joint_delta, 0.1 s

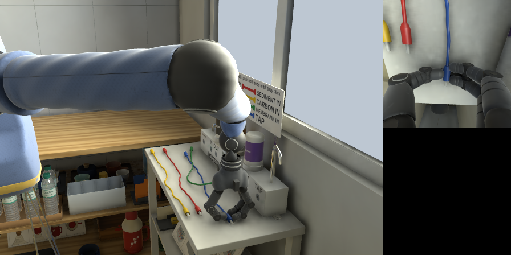R joints 106 57 -125 112 -67 0 153, 666 -407 5, 0 1 -100, 98 -19 0, 9, tips 0 -18 158, 15 13 160, -15 15 160. Torso joints 575. Base. Camera 111 -1188 641, 45 83 -33, 88 -48 0

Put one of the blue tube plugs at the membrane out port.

R500500500500500500500491t500511493i500493495m500491495 B500500500
